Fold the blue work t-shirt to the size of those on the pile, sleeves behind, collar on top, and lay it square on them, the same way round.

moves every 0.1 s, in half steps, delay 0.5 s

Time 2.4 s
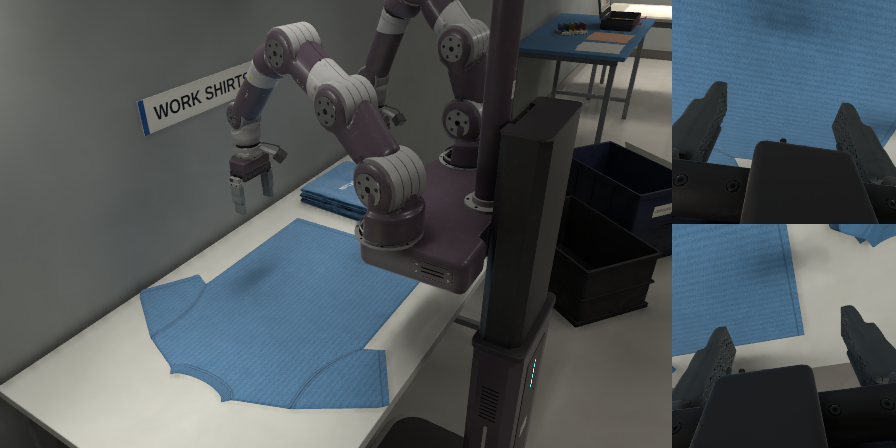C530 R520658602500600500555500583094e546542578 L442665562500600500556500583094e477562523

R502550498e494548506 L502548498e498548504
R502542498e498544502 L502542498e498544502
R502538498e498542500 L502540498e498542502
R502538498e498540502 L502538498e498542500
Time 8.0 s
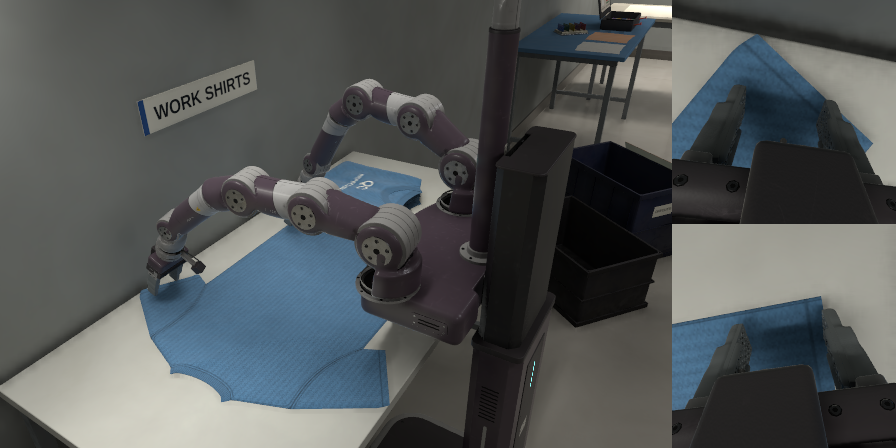C530 R459719636465590524555500583064e514612598 L375719554465591523555500583064e449632513

R502506498 L502508498
R502506498
hold
L504506498
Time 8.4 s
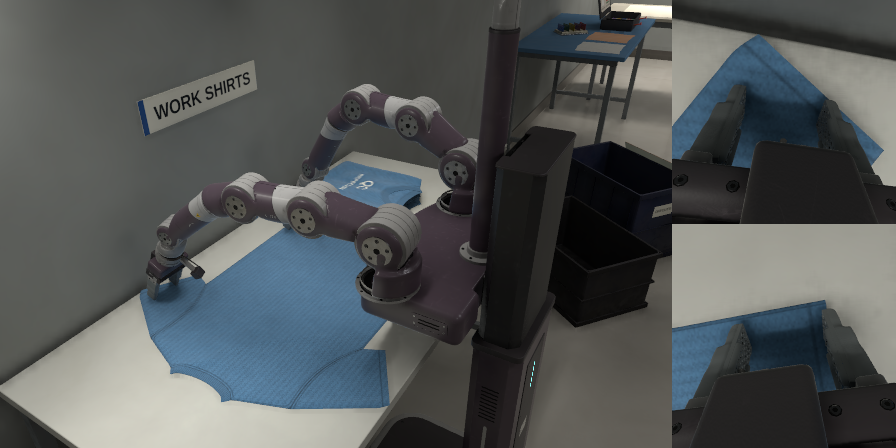C530 R458723636465591523555500583064e513616598 L374723554465590524556500583064e448636513

hold
hold
hold
hold
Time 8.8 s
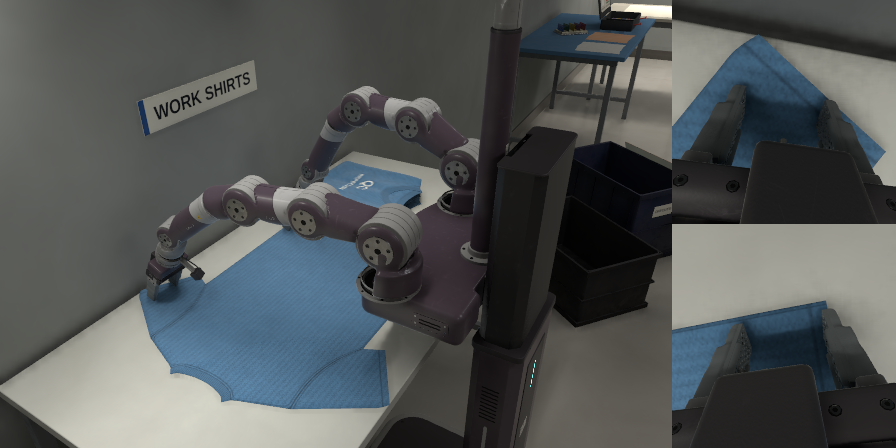C530 R457723637465590524555500583064e512617598 L374723554464590524556500583064e448637513

hold
R502504498
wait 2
R502504498498500500497 L502506498500500498497
hold
R500504498498500500497 L504506498498500500497
R500506498
R502506498500500500497 L504508498500500498497
R502504498
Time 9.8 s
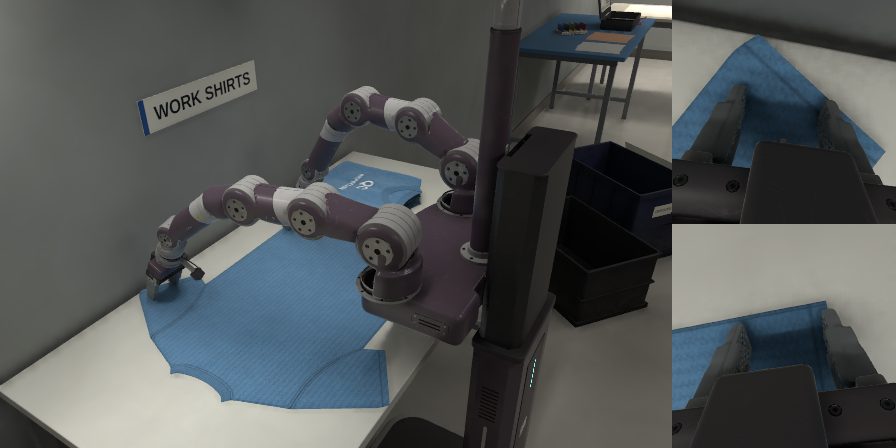C530 R457723637465591524555500583064e512617598 L374723554464590524556500583064e448637513

R500504498498500498497 L504506498500500498497
hold
R502504498498500500497 L504506498500500500497
hold
